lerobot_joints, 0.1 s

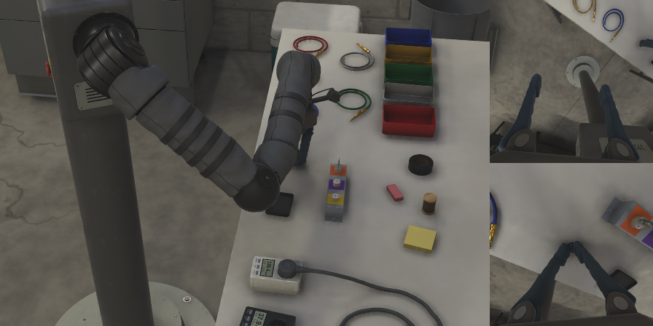R joints 42 35 -54 112 104 -133 -85, 454 -165 16, 1 0 -100, 23 -97 1, 10. L joints 121 56 -90 130 -101 121 -149, 339 213 346, 0 0 -100, -8 -100 0, 124. Camera -94 -1564 1250, 22 74 -64, 95 -30 -1
{"right_j1.pos": 42.0, "right_j2.pos": 35.1, "right_j3.pos": -54.3, "right_j4.pos": 111.7, "right_j5.pos": 103.8, "right_j6.pos": -133.2, "right_j7.pos": -85.0, "right_grip.pos": 8, "left_j1.pos": 121.2, "left_j2.pos": 55.6, "left_j3.pos": -90.4, "left_j4.pos": 130.5, "left_j5.pos": -101.1, "left_j6.pos": 120.6, "left_j7.pos": -149.2, "left_grip.pos": 100}

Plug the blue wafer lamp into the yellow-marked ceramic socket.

{"right_j1.pos": 42.7, "right_j2.pos": 34.8, "right_j3.pos": -56.9, "right_j4.pos": 111.9, "right_j5.pos": 103.0, "right_j6.pos": -131.3, "right_j7.pos": -71.6, "right_grip.pos": 8, "left_j1.pos": 121.1, "left_j2.pos": 55.6, "left_j3.pos": -90.4, "left_j4.pos": 130.5, "left_j5.pos": -101.1, "left_j6.pos": 120.5, "left_j7.pos": -149.2, "left_grip.pos": 100}
